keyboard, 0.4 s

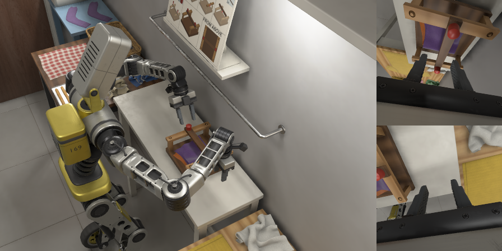R 144 1306 1058, 0 100 1, 47 0 -88, 46. L 15 1286 1343, 23 89 -40, 87 -1 49, 48. Base. Camera 1485, 1 70 71, 100 -1 0

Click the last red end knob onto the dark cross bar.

R> a4 r5 s11 L> a43 w54
